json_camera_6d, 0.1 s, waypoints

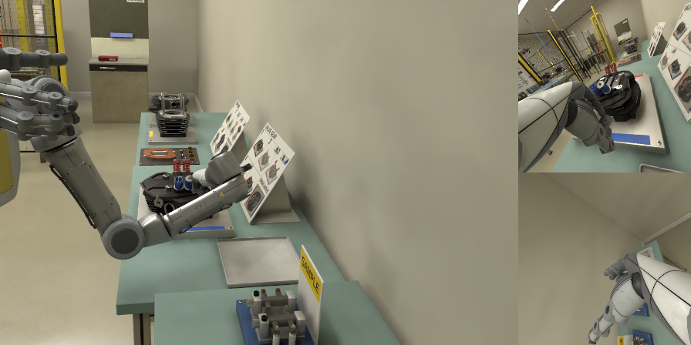R -243 -113 609, 91 -6 42, 34 68 -65, 104, tips 9 -10 133, 25 112 135, 7 113 135, -11 113 131. L -164 84 1589, -6 78 62, 64 51 -58, 12, tips 16 -31 122, 18 -71 124, 6 -47 75, -11 -44 67. Base. Camera 790, 5 -94 -35
{"right": {"position": [-0.243, -0.113, 0.609], "rotation": [0.249, -0.727, -0.640, 0.338, 0.685, -0.646], "gripper": 0.104, "thumb": [0.009, -0.010, 0.133], "index": [0.025, 0.112, 0.135], "middle": [0.007, 0.113, 0.135], "ring": [-0.011, 0.113, 0.131]}, "left": {"position": [-0.164, 0.084, 1.589], "rotation": [0.770, -0.359, 0.527, 0.635, 0.506, -0.583], "gripper": 0.012, "thumb": [0.016, -0.031, 0.122], "index": [0.018, -0.071, 0.124], "middle": [0.006, -0.047, 0.075], "ring": [-0.011, -0.044, 0.067]}, "base": [0.000, 0.000, 0.000]}

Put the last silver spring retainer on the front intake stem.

{"right": {"position": [-0.243, -0.113, 0.609], "rotation": [0.249, -0.727, -0.640, 0.338, 0.684, -0.646], "gripper": 0.104, "thumb": [0.009, -0.010, 0.133], "index": [0.025, 0.112, 0.135], "middle": [0.007, 0.113, 0.135], "ring": [-0.011, 0.113, 0.131]}, "left": {"position": [-0.186, 0.059, 1.599], "rotation": [0.739, -0.401, 0.541, 0.668, 0.534, -0.518], "gripper": 0.009, "thumb": [0.016, -0.033, 0.121], "index": [0.018, -0.069, 0.123], "middle": [0.006, -0.047, 0.075], "ring": [-0.011, -0.044, 0.067]}, "base": [0.000, 0.000, 0.000]}
